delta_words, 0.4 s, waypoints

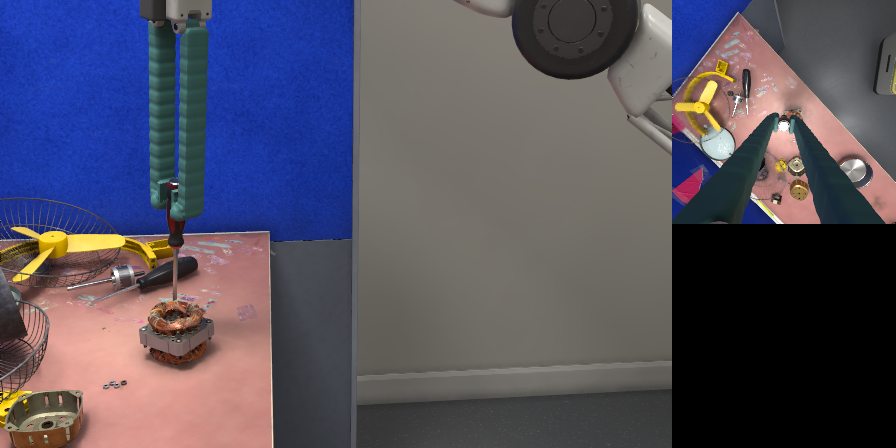R -236 373 1074, -9 99 5, 70 10 -71, 25. Camera 1363, 0 36 93, 100 0 0

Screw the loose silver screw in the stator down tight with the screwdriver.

R left 1 tipaway 4 ccw 38 tipright 1 close 24
